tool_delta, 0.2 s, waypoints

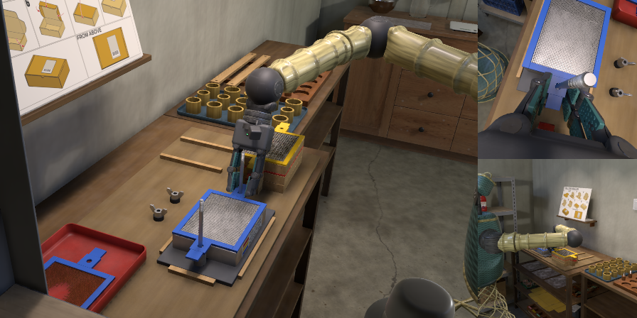R 45 600 977, -16 89 -42, -93 0 36, 31. Base. Camera 675, 3 48 88, 100 -6 0

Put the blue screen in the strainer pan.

R500500499500500500519 B500500500
